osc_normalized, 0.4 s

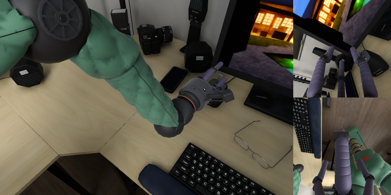R 495 2 315, 0 0 -100, 0 -100 0, 102. L 629 628 163, 77 64 0, 54 -65 -53, 50. Camera 379 222 561, 3 65 -76, 99 -12 -6

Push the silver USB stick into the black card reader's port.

[0.000, 0.000, 0.000, 0.000, 0.000, 0.000, -1.00, -0.078, -0.064, 0.229, 0.000, 0.000, 0.000, 0.02]
